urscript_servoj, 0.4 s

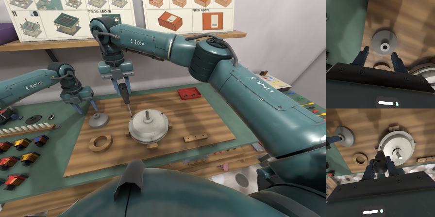R joints 99 -4 -85 57 -85 98 -122, 515 61 250, 0 0 -100, 6 -100 0, 31. L joints 87 37 -92 66 -91 86 -146, 583 274 120, 1 0 -100, 9 -100 0, 64. Torso joints 387. Base. Camera 109 -18 518, 70 -16 -70, -22 -98 0
servoj([1.7290, -0.0639, -1.4863, 0.9875, -1.4766, 1.7181, -2.1369]) # right
rq_move(182) # right
servoj([1.5223, 0.6468, -1.5992, 1.1476, -1.5876, 1.4957, -2.5512]) # left
rq_move(107) # left
set_torso([0.387])
set_base([0.000, 0.000, 0.0000])

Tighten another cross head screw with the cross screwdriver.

servoj([1.7085, -0.0607, -1.4892, 0.9975, -1.4910, 1.7053, -2.4283]) # right
rq_move(205) # right
